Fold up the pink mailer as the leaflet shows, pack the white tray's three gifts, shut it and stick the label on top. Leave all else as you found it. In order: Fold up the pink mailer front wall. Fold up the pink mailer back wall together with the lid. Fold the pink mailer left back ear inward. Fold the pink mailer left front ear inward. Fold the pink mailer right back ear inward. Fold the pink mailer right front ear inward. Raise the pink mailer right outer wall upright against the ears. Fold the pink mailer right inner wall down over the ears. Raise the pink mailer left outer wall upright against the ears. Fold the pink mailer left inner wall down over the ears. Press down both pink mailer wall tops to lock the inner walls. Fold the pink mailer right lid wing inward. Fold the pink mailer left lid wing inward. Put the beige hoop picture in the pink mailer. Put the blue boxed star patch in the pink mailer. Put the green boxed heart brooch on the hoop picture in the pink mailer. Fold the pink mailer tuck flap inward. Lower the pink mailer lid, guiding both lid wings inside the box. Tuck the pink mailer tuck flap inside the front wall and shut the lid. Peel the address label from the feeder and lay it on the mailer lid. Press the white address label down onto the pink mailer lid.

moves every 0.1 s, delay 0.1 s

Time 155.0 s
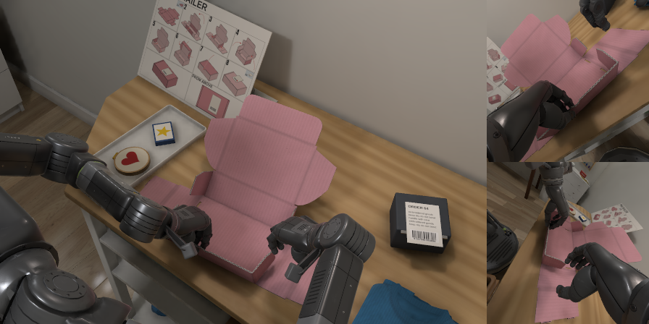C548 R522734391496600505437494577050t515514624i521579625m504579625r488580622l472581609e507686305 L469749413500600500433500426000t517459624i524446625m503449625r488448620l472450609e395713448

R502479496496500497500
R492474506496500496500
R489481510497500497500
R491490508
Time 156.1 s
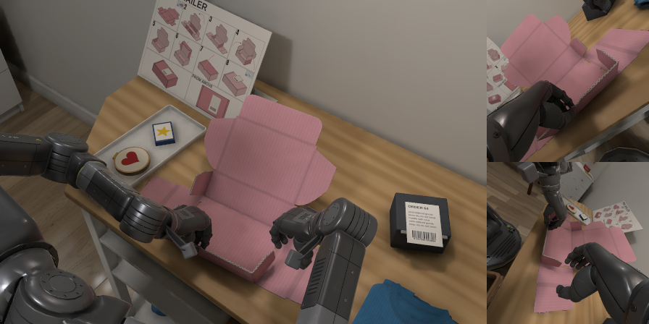C548 R519725394500600500437500578050t515514624i521579625m504579625r488580622l472581609e509684306 L469749413500600500433500426000t517459623i522445625m503449625r488448620l472450609e395713448

Li498517493
Lt499472486i500519492m501506497
R499499500 Li498518492
Li496516493
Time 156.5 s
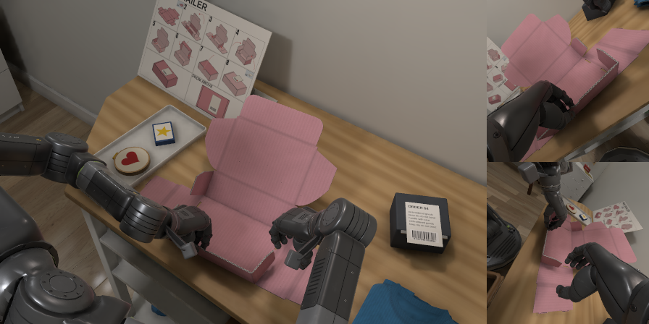C548 R519725394500600500437500578050t515514624i521579625m504579625r488580622l473581609e509684306 L469749413501600500433500426000t515459623i519446625m503448625r488448620l472450609e395713448

Li500519491
R501500498501501501500 L499498502500501500500
R506504495504502503500 L499494504500502500500i499518492
R512508491508503505500 L501489508500503500500i497516493
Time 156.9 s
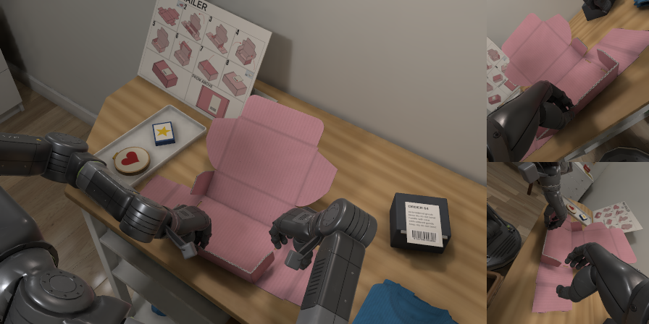C548 R520726393499600501438498578050t515514624i521579625m504579625r488580622l473581609e508684305 L469749413500600500432500426000t516460624i523446625m504448625r488448620l472450609e395713449

R516511489511503507500 L502485512500505500500
R518513487512504509500 L502482513
R519514487513505509500 L502479511500503500500
R519514486513505508500 L503477508t500472486i496514494m501508497r500502499
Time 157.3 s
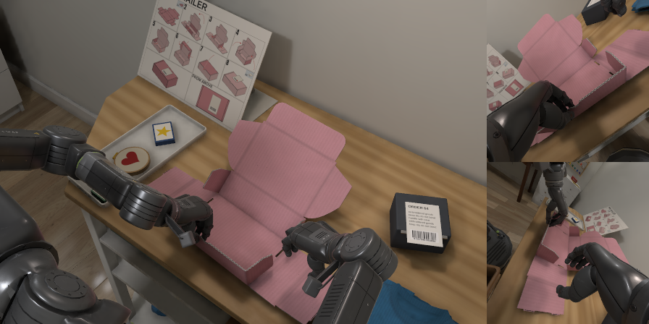C548 R526731389489598517443480579050t515514624i521579625m504579625r488580622l473581609e505687300 L470743417500600500429500430000t515459623i524447625m503447625r488448620l472449609e394710453

R518515485513505508500 L503476507
R518514486513505508500 L502478505i497515493m501508496l501502499
R518514487512504508500 L501483504499501500500i499517491
R516513489511504507500e498512508 L501489503
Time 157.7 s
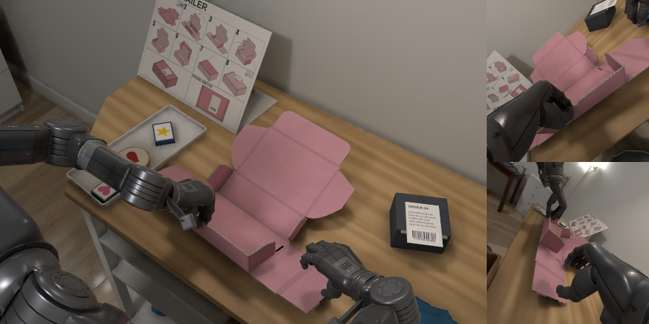C548 R534736384479591536452459578050t515514624i521579625m504579625r488580622l473581609e503692300 L472734420500600500428500431000t514459623i520446625m504447626r488448620l472450609e396706454

R512510491509503506500 L500494502t500473486i498517492
R507506494505502504500 L499498500i493511495
R503502497 Lt499471485i493509496
R500500500500500500500 Li494511495
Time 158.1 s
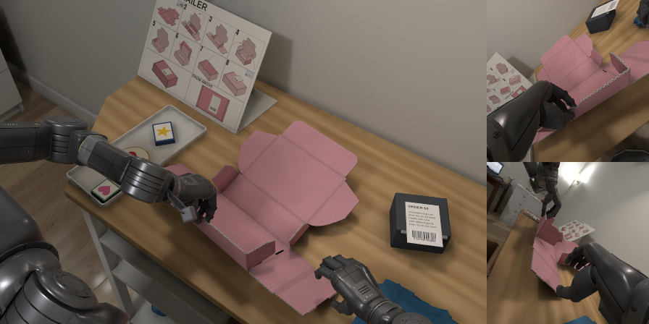C548 R539740381474585546459447574050t515514624i521579625m504579625r488580622l472581609e503695302 L472732421500600500427500431000t515460624i524447625m504447625r488448620l473450609e397706455

Lt501472486i497516493
R498498500
hold
hold
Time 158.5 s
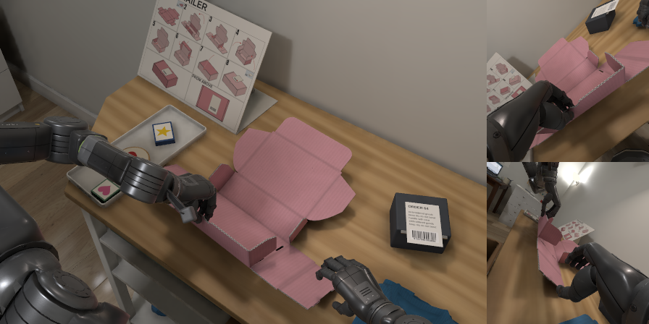C548 R539740381474585546458447574050t515514624i521579625m504579625r488580622l472581609e503695302 L472732421500600499427500431000t514459623i523446625m504447625r488448620l472450609e397706455

hold
L498499500
R498498499
Lt502473487r501503499l502501500
R499498500
hold
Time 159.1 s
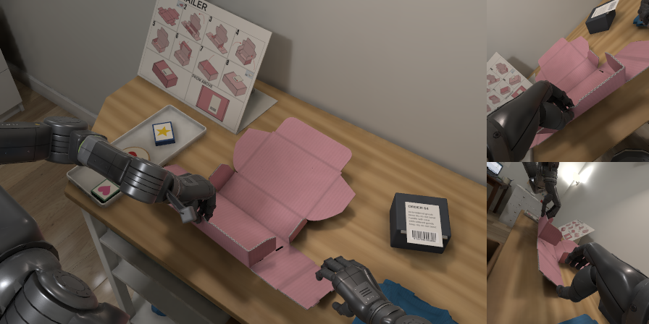C548 R539740381474585546458447574050t515514624i521579625m504579625r488580622l472581609e503695302 L472732420500600499427500431000t514459623i523447625m504447625r488448620l473450609e396706455

R498500500
R496505500501503500500
R493510500502506501500
R491517500504509502500
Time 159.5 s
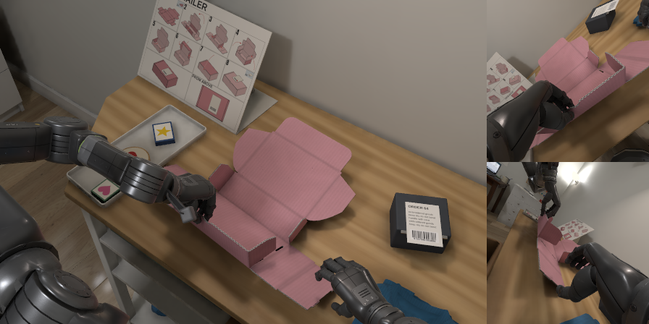C548 R538743381475584548463446575050t515514624i521579625m504579625r488580622l472581609e501696300 L472732421500600499427500431000t514459623i523447625m504447625r488448620l474450609e396706455

R490519500504510502500
R490519500504509501500
R492512501503507500500e488512491 Lt503473487i496517492l500500499
R492506504
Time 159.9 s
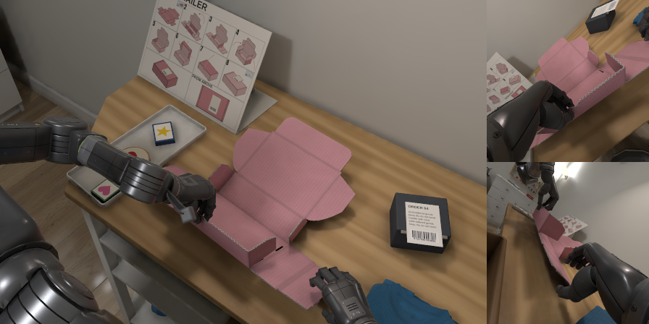C548 R535750381480581555472442576050t515514624i521579625m504579625r488580622l472581609e497700295 L472732420500600499427500431000t515460624i525447625m504448625r488449620l474451609e396706455

R491501507
R489498510500500500500 Lt501471486i492513494r500503499
R487498511
R488498510 Li493514493
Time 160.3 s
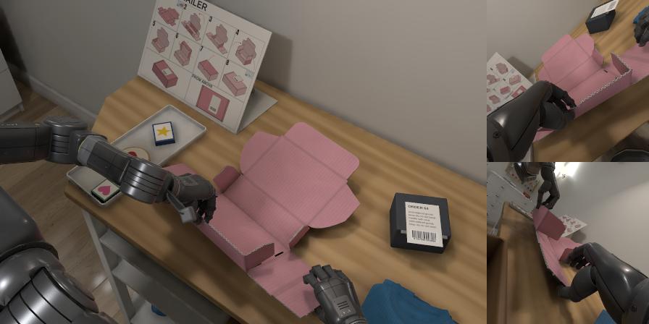C548 R530750385480581555473441576050t515514624i521579625m504579625r488580622l473581609e495702294 L472732420500600500427500431000t515460624i525448625m504448625r488449620l473450609e396706455

R491498508 L499500500
R494497505 L498503499t502471486i493516492r501504498
R496496503499500500500 L497507497
R497494501498499499500 L496512497e498503499
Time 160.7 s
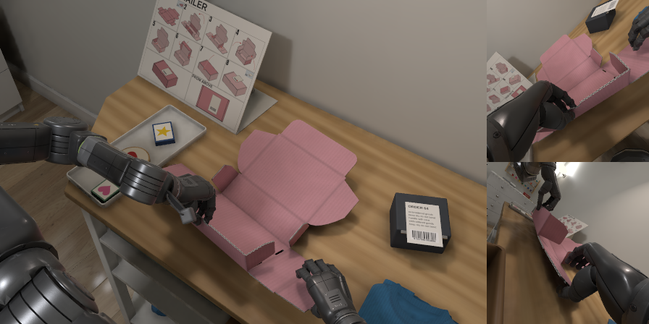C548 R529750387480581555473442576050t515514624i521579625m504579625r488580622l472581609e495702294 L472734420500600499427500431000t515460624i523448625m504448625r488449620l473450608e396707454

R497493501497498499500t500501500 L495514497
R496492502 L495515498
R496492502498499499500 L495516497
R496493502498499499500 L496516498
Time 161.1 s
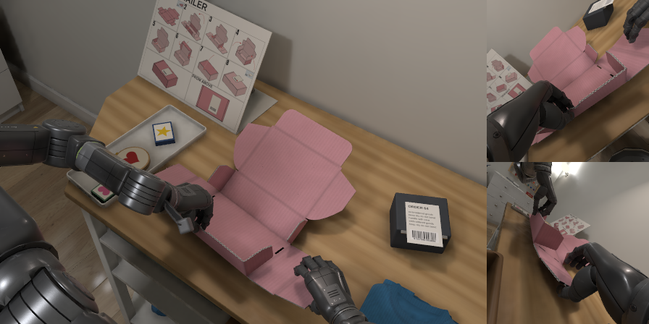C548 R527747387480583551470445578050t515514624i521579625m504579625r488580622l472581609e496699293 L470741418500600499427500431000t514460624i521448625m504448625r489449619l474450608e394709454

R497495501 L498516498
R498497501 L498516499
R498497501499499499500 L498516499t505471486l499499500
R494489506496497498500 L498513500
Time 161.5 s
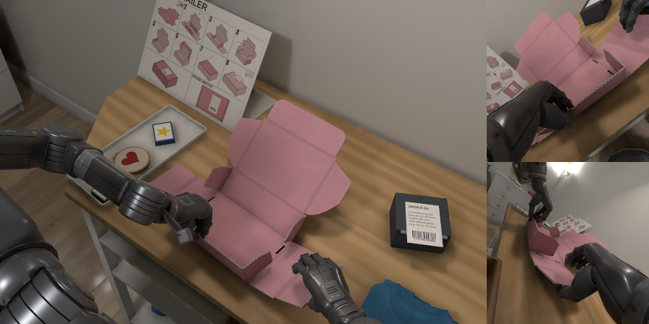C548 R527746388480584550469446578050t515514624i521579625m504579625r488580622l472581609e496699293 L470747418500600500427500431000t514460624i521447625m504448625r489450619l473450608e392712453

R489480511492496497500 L498510500
R487474514490495496500 L498505500
R485474514489495495500t500502500
R484477515489495495500
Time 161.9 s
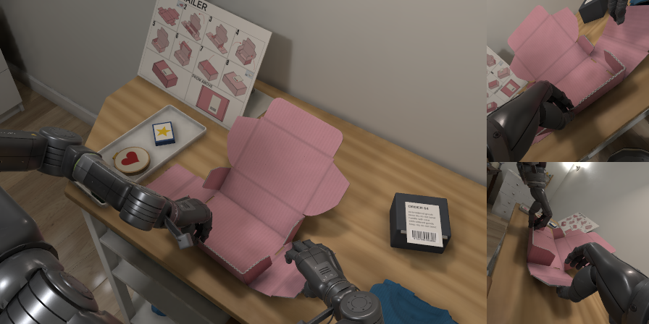C548 R522737392482592536460460583050t515514624i521579625m504579625r488580622l473581609e500692293 L470749418501600500427500431000t515460624i521448625m504448625r489450619l473449608e391713452

R482480517488495494500
R480483518488495494500e512489514
R479484519488495494500t500502501
R478487520489494494500
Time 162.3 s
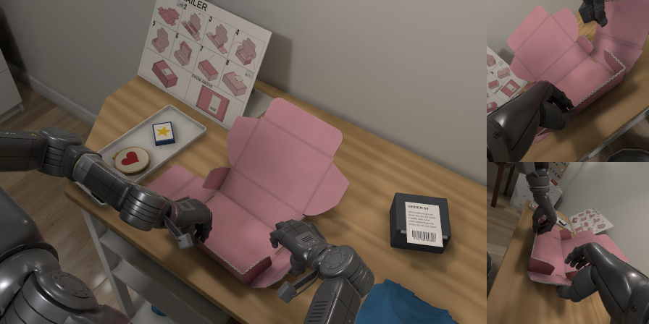C548 R515732398488597521453475585050t514514625i521579625m504579625r488580622l472581609e505688299 L469749418501600500427500431000t515460624i521448625m504448625r489450619l473449608e391713452

R477489521489494494500
R477492521489495493500t501502500
R477494521490495493500
R476497521490495493500t501502499
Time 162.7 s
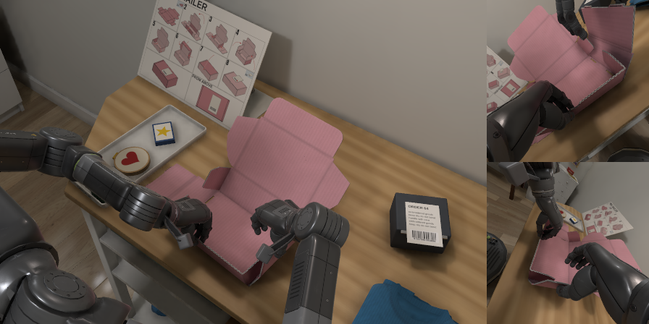C548 R505728406497600504444495583049t515515625i521579625m504579625r488580622l472581609e508689310 L469749418501600500427500431000t515460624i521448625m504448625r489450619l473449608e391713452

R477498520491495494500
R480499517493496495500
R485500512495496496500
R492500506 L499501500
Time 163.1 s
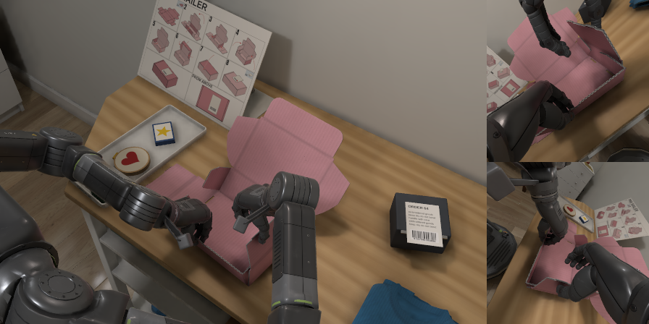C548 R499729412503600495440506580049t515515624i521579625m504579625r488580622l473581609e509690321 L470749418501600500427500431000t515460624i521448625m504448625r489451619l473449608e391713452

R498499501
R506499493502500502500
R515499485504500503500
R524500476506501505500
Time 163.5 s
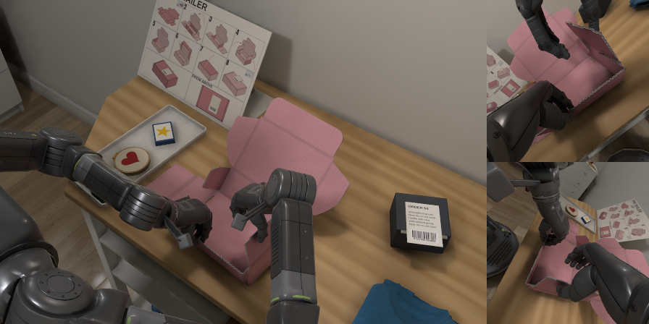C548 R501729409502600497439504579049t515515624i521579625m504579625r488580622l473581609e509689318 L470749418501600500427500431000t515460624i521448625m504448625r489451619l473449608e391713452

R529501472507500505500e496492467
R531505470506500504500 Lt506471485m501506497
R530509471504500503500
R529512472t500499500
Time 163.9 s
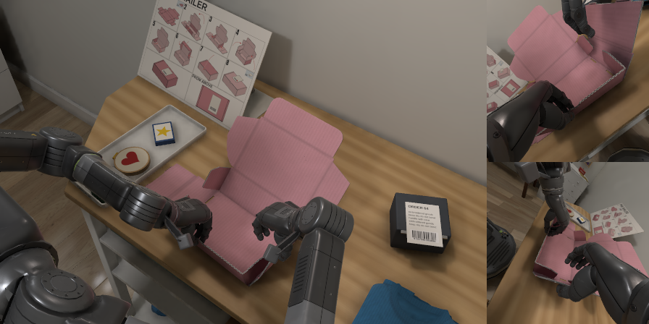C548 R515732397495600505439493579048t515516624i521579625m504579625r488580622l473581609e508687307 L469749418500600500427500431000t515460624i521448625m505448625r489451619l473449608e391713452

R526509475499500500500
R515494486497500498500
R503478497496500496500
R493474507496500496500
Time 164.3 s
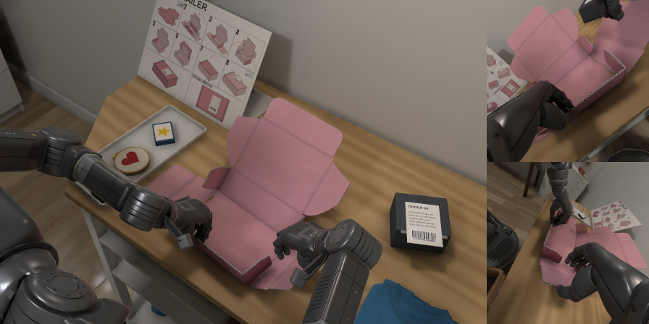C548 R521730392497600503439496579049t515515624i521579625m504579625r488580622l473581609e507685304 L470749418500600500427500431000t515460624i521448625m505448625r489451619l473449608e391713452

R489481510
R491490508498500499500
hold
hold
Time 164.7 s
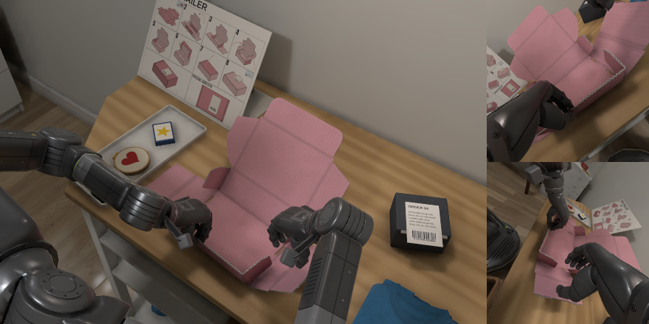C548 R518725394500600500439500579049t515515624i521579625m504579625r488580622l473581609e509684306 L469749418500600500427500431000t515460624i521448625m505448625r489451619l473449608e391713452

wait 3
R499500501
hold
R499500501
hold
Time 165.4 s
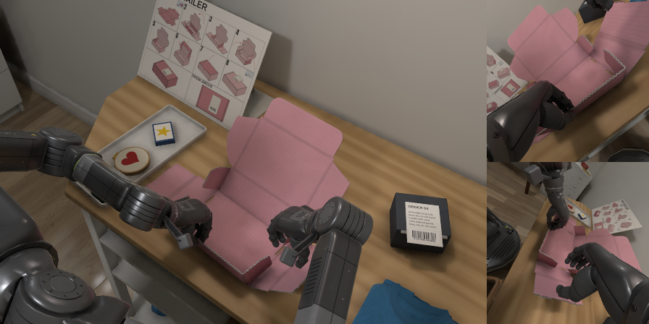C548 R518725394500600500439500579049t515515624i521579625m504579625r488580622l473581609e509684306 L469749418500600500427500431000t515460624i521448625m505448625r489451619l473449608e391713452

hold
R497506495500494500500t500505500i500495500m500495500r500495500l500495500
R493513492500489500500
R484517495500487500500t500503500i500499500m500499500r500495500
R474516503500488500500t501514498i500494499m500497499r500498500
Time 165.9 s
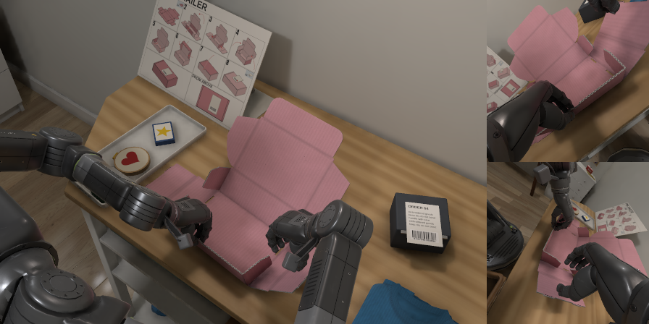C548 R517728392500600500432500573041t515519624i521575625m504575625r488576622l472577609e508685306 L469749418500600500427500431000t515460624i521448625m505448625r489451619l473449608e391713452

R465513513500492500500t500502500i500498500m500499500
R464509520t500511498i500493499m500496499
R474511518t499494501i500502501m500500501
R485516511e499506506 Lt506471486i498517491m500505498
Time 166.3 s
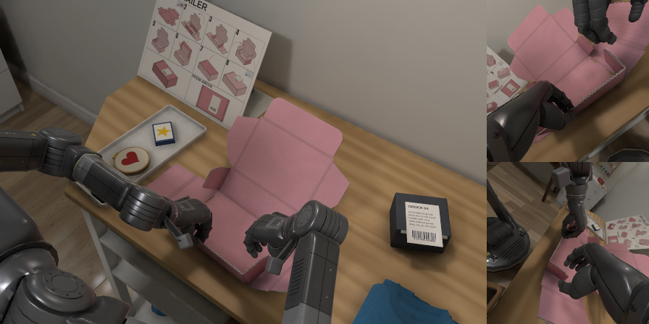C548 R503735398500600500425500567029t515527623i521570625m504573625r488574622l472577609e507690310 L469749418501600500427500431000t515460624i521448625m505448625r489451619l473449608e391713452

R494515504
R498511501i500501500
R500511500
R500514500 L499501500500500500500
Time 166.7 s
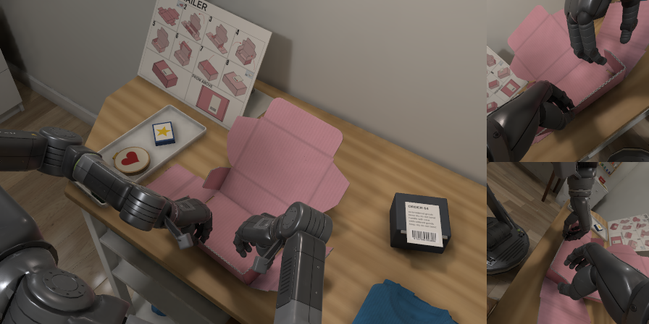C548 R501740399500600500425500567038t515520625i521573626m504574626r488574622l472577609e507691311 L469749418500600500428500431000t516461624i523448624m504448625r489451619l473449608e391713452

R499515500
R499514500
R499511500
R499508500
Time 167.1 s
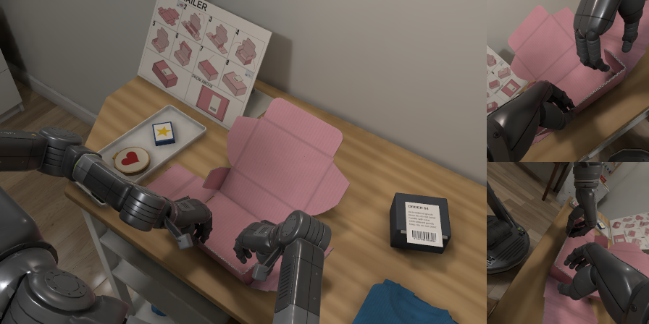C548 R502746399500600500426500567039t515520625i521573626m504574626r488574622l472577609e506694311 L469749418501600500428500431000t516461624i523448624m504448625r489451619l473449608e391713452

R499505500
hold
hold
Lt506470485i496518491
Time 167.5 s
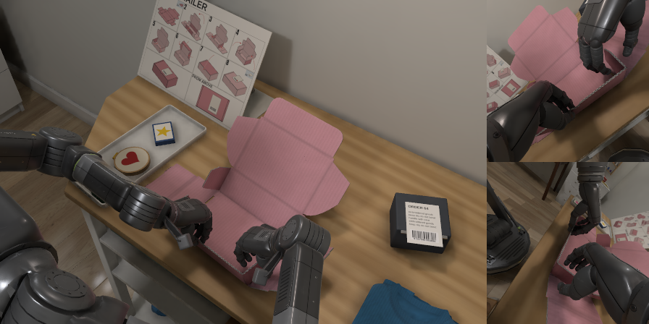C548 R502748399500600500426500567039t515520625i521573626m504574626r488574622l472577609e506694311 L469749418501600500428500431000t516461624i522448624m504448625r489451619l473449608e391713452

hold
Rt500506500i500494500m500494500r500495500l500495500
hold
Ri500494500m500494500r500495500l500495500
Rt500505500i500493500m500494500r500495500l500495500
Rt500504500i500494500m500494500r500495500l500495500
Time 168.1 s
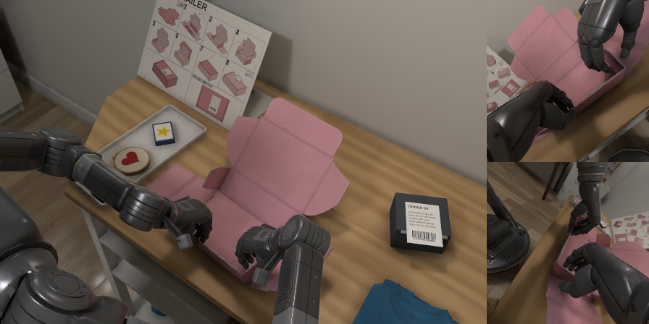C548 R502748399500600500426500567022t515527625i521564626m504565626r488567622l472569609e506694311 L469749418501600500427500431000t516461624i522448624m504448625r489451619l473449608e391713452

Rt500505500i500493500m500494500r500495500l500495500
R499499501t500505500i500493500m500494500r500495500l500495500
Rt500505500i500493500m500494500r500495500l500495500
Rt500505500i500493500m500494500r500495500l500495500
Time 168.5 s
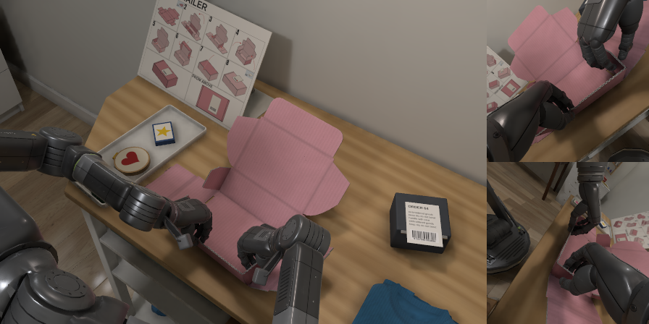C548 R501748399500600500426500567009t515533625i521556626m504557626r488561622l472563609e506694311 L469749418501600500427500431000t516461624i522448624m504448625r489451619l473449608e391713452

Rt500505499i500493499m500494499r500495500l500495500
Rt500505500m500494499r500495500l500494500
Rt500501500i500497499m500499500r500494500l500494500
Rt501513496i499491497m500498499r500490500l501490500
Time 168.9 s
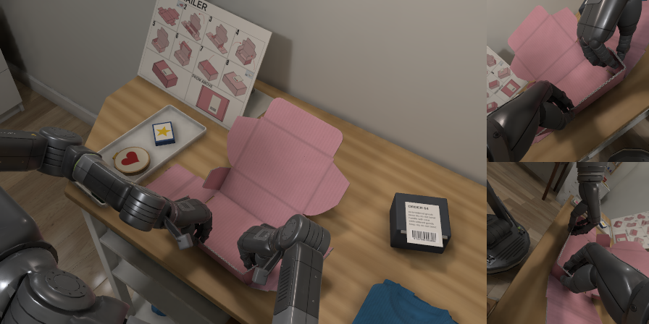C548 R501748399500600500426500567002t515536625i521553626m504552625r488555622l472557609e506694311 L469749418501600500427500431000t516461624i522448624m504448625r489451619l473449608e391713452

Rt503525489i498484493m501495497
Rt504533483i498479490m501492495
Rt504530484i500478489
Rt504530485i501477489m500492496r501495497
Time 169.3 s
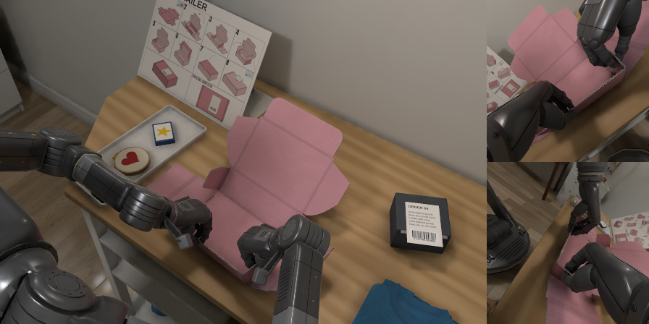C548 R502748399500600500426500567000t515540623i520553626m505551624r487548622l473549609e506694311 L469749418501600500427500431000t516461624i522448624m504448625r489451619l473449608e391713452

Rr501494497
R499499500500498500500
R498499500500497500500r501496498
R498499501500495500500
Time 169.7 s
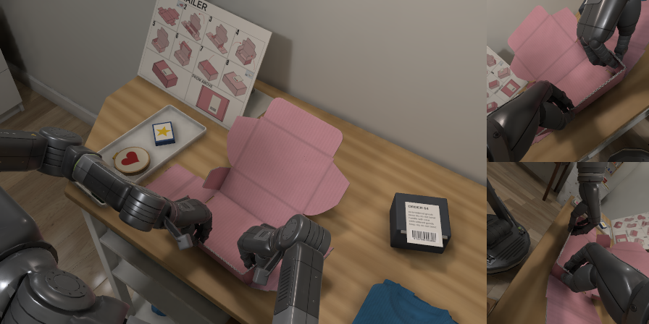C548 R501748399500600500424500565000t516540624i520553626m504550624r487546621l473549609e506694311 L469749418501600500427500431000t516461624i522448624m504448625r489451619l473449608e391713452

R497499502499493500500
R497499502499491500500
R497499502500491500500
R497499502500492500500
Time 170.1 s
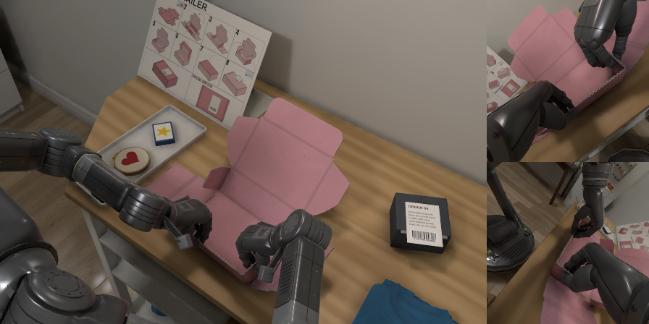C548 R501748400499600500417500556000t516540624i521552626m504550624r488547621l473549609e506695315 L469749418501600500427500431000t516461624i522448624m504448625r489451619l473449608e391713452

R498499501500494500500
R498499501
hold
hold
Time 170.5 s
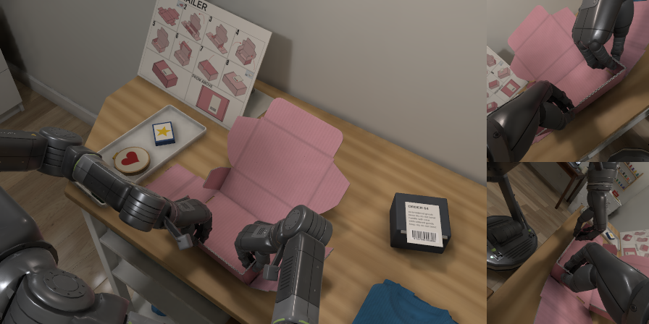C548 R500748400499600500414499552000t516540624i521552626m504550624r488547621l473549609e506695316 L469749418501600500427500431000t516461624i522448624m504448625r489451619l473449608e391713452

hold
Lt503484494i498509496m500502499r500501499
Lt501500500i500501500m500501500r500501500
Lt500501500i500499500m500499500r500499500l500499500
Rt502530485m501494497 Lt500501500i501498500m500498500r500498500l500498500
R499499500500499499500 Lt500501499i500497500m500497500r500497500l500497500
Lt500501499i500497500m500497500r500496500l500497500
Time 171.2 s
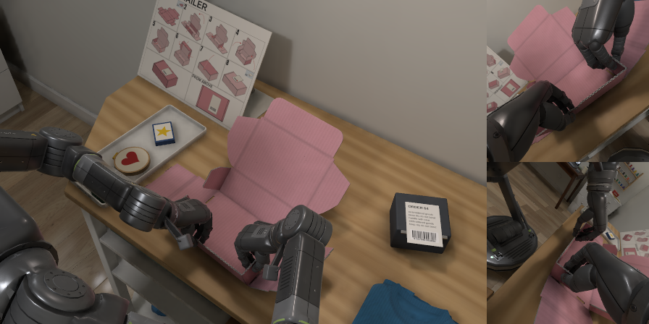C548 R500748400499600500414499552000t516540624i521552626m504550624r488547621l473549609e506695316 L469750418500600500427500431002t515464624i522446625m504447625r489450618l473448608e391713452

R499499500500500500500 Lt500508499i500491500m500490500r500489502l499490500
Lt500513500i500486500m500486500r499486502l499486501
Lt500513501i499486501m500485501r499488502l500483501
Li499490501r499488501
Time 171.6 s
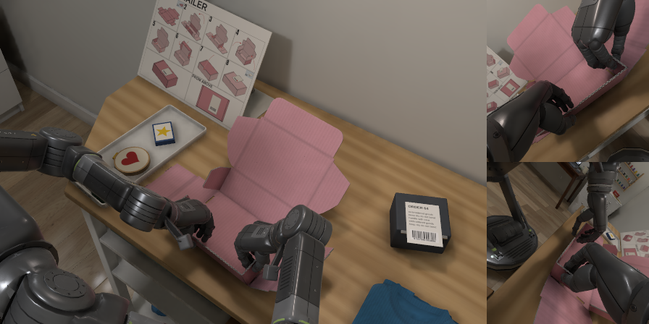C548 R500748400499600500414500551000t516540624i521553626m505550624r488547621l473549609e506695316 L469750418500600500428500431024t515473624i522435625m504435625r488437620l472436609e391713452

Lm500495500l501492500
hold
Ll500498500
hold
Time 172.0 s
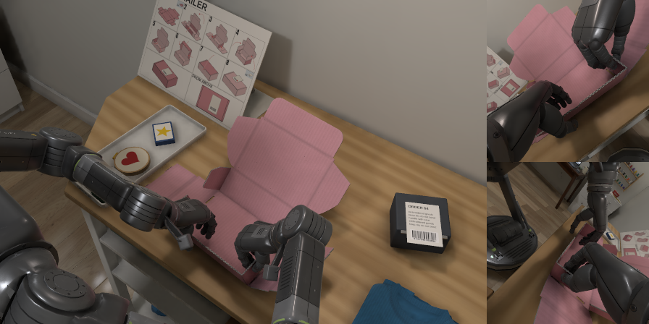C548 R500748400499600500414500551000t516540624i521553626m505550624r488547621l473549609e506695316 L469750418500600500428500431037t515479624i521428625m504428625r487427621l473425609e391713452

R499500501
R500501502
R501502502 L499492500
R502503503t501530485i498477489 L499480500e508491503
R503504503500501500500 L500468503499503499500
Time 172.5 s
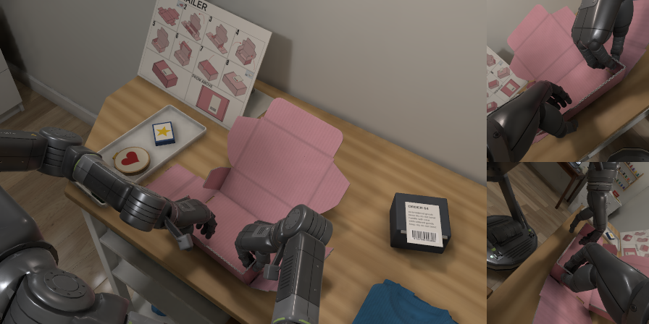C548 R501748401499600500414499551000t516540624i521552626m505550624r487547622l473549609e506696317 L469746418500600500428500431037t515479624i521428625m504428625r487427621l473425609e392712453

R503505503 L500463508497509497500
R502505503500501499500 L501470515495515494500
R502506503 L502484521493519492500
L502495523492522491500
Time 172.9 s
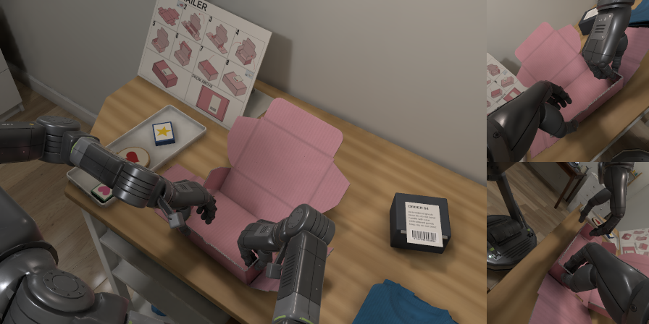C548 R502749402499600500415499553000t516540624i521552626m505550624r487547622l473549609e506696319 L470735421506600495418502442037t515479624i521428625m504428625r487427621l473425609e386707461

L502500524491524491500
L503501523492524490500e461490523
L503501523492523490500
L503501523491523490500
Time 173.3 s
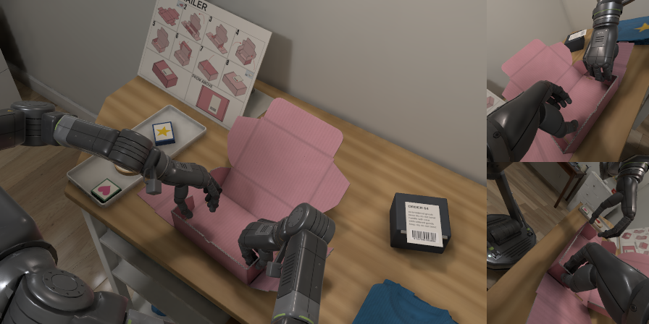C548 R502749402499600500415499553000t516540624i522552626m505550624r487547622l473549609e506696319 L472735431515597479404509475037t515479624i521428625m504428625r487427621l473425609e371703471

L503502524491523491500
L504501524492523490500
L504501524492522490500
Rt500529485m500493496r501495497 L505501524492522491500
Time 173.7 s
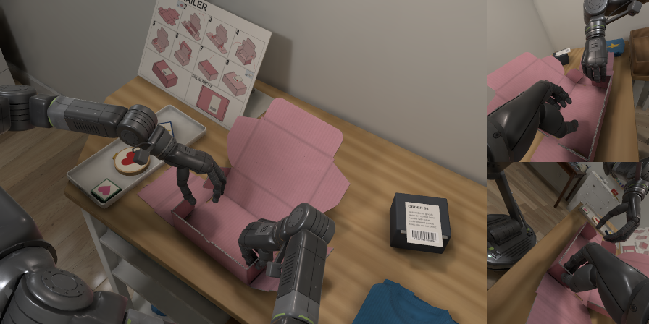C548 R502749402499600500415499553000t516539624i522552626m505550624r487547622l473549609e506696319 L473736440518591463402521505037t515479624i521428625m504428625r487427621l473425609e365698475

L505501524492523491500
L504501519492522491500
L503500515494517492500
L502499509496512494500
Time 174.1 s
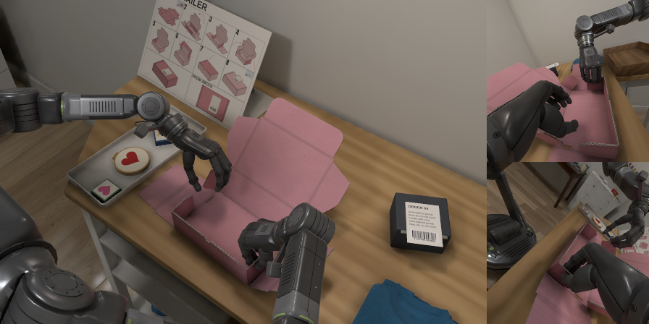C548 R502749402499600500415499553000t516539624i521552626m504550624r487547621l473549609e506696319 L475736447515585450409532527037t515479624i521428625m504428625r487427621l473425609e371702471

L500499504
hold
L499499499500500500500
hold
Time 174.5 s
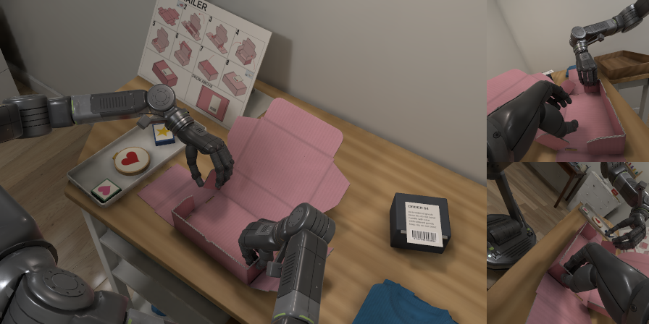C548 R502749402499600500415499553000t516539624i521552626m504550624r487547621l473549609e506696319 L475736449515583447413537533037t515479624i521428625m504428625r487427621l473425609e373703470

hold
Lt512494500i500490500m500496501r500499501
Lt538476493i502468497m499482505r499488502l499497500
Lt550456479i504444483m499453499r498464499l495485497
Lt538441463i505448477m500438486r496447489l492472492
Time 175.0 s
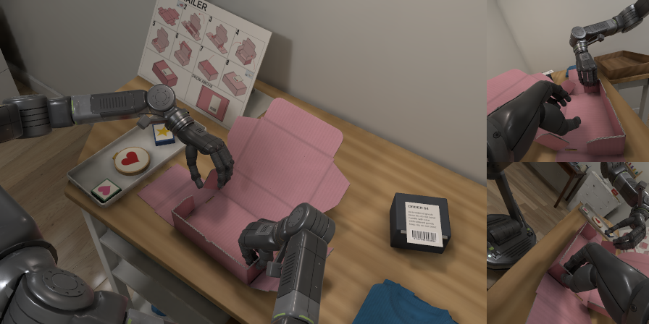C548 R502749402499600500415499553000t516539624i521552626m504550624r487547621l473549609e506696319 L475736449515583447413536533043t553458618i523394622m504405630r486412624l471420609e373703470

Lt503438455i504465477m501448479r497450481l490464483
Lm501467479r497466478l493471482
Lt486482488i501492493r499483486l496482485
Lt492496499i500496496m500493492r499492492l498491491
